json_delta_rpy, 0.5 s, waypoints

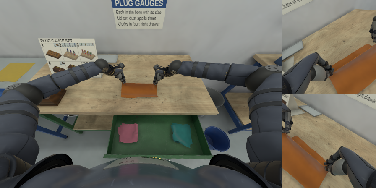R 597 -105 974, -16 24 -96, 98 18 -12, 0, tips 14 40 126, 24 50 126, 6 50 127, -10 44 56, -22 42 51. L 605 132 977, -17 -24 -96, -98 16 13, 0, tips 14 -44 124, 24 -50 126, 6 -51 127, -10 -43 56, -22 -42 51. Base. Head 0 54. Camera 123 0 1493, 58 0 -81, 0 -100 0

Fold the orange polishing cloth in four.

{"right": {"position": {"x": 13.1, "y": -3.1, "z": -21.7}, "rotation": {"roll": -0.3, "pitch": 7.6, "yaw": 0.0}, "thumb": {"thumb_x": 2.4, "thumb_y": 17.7, "thumb_z": -6.1}, "index": {"index_x": -2.9, "index_y": -9.4, "index_z": -3.7}, "middle": {"middle_x": 0.0, "middle_y": -8.4, "middle_z": -4.4}, "ring": {"ring_x": -0.1, "ring_y": 0.2, "ring_z": -0.3}, "little": {"little_x": 0.3, "little_y": 0.0, "little_z": 0.0}}, "left": {"position": {"x": 17.6, "y": -1.6, "z": -19.1}, "rotation": {"roll": 0.0, "pitch": 7.6, "yaw": -0.1}, "thumb": {"thumb_x": 2.0, "thumb_y": -14.5, "thumb_z": -5.6}, "index": {"index_x": -2.9, "index_y": 8.6, "index_z": -2.8}, "middle": {"middle_x": -0.4, "middle_y": 9.6, "middle_z": -5.1}, "ring": {"ring_x": -0.2, "ring_y": 0.3, "ring_z": 0.0}, "little": {"little_x": 0.6, "little_y": 0.8, "little_z": 0.3}}, "base": {"forward": -0.2, "left": 0.0, "turn_left": 0.0}}
